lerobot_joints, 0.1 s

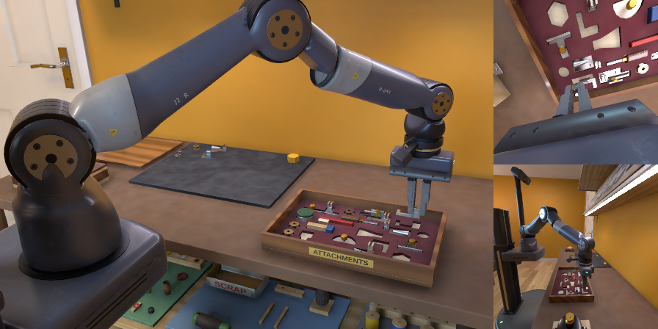R joints 44 74 38 0 68 -44, 522 -446 57, 0 0 -100, 1 100 0, 11. Torso joints 528. Base. Camera -373 -537 515, 82 43 -38, 44 -89 -6
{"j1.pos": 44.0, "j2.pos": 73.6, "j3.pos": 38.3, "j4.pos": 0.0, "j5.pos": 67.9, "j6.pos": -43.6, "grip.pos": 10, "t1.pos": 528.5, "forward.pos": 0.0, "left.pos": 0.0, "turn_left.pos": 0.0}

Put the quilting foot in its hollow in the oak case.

{"j1.pos": 44.0, "j2.pos": 75.1, "j3.pos": 38.1, "j4.pos": 0.0, "j5.pos": 66.8, "j6.pos": -44.0, "grip.pos": 6, "t1.pos": 528.5, "forward.pos": 0.0, "left.pos": 0.0, "turn_left.pos": 0.0}
